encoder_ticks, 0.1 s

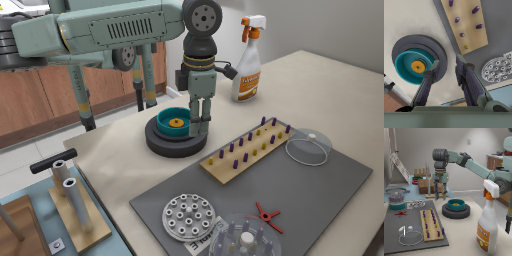R joints 44 109 -73 112 -65 98 -9, 628 118 110, -1 0 -100, 99 -15 -1, 34. Torso joints 618. Base. Camera 1065 -94 456, -73 34 -60, 40 92 2
2550,3289,1223,3319,1306,3166,1945,34,618,0,0,2048

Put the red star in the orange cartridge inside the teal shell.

2486,3278,1168,3207,1257,3162,1882,34,618,0,0,2048
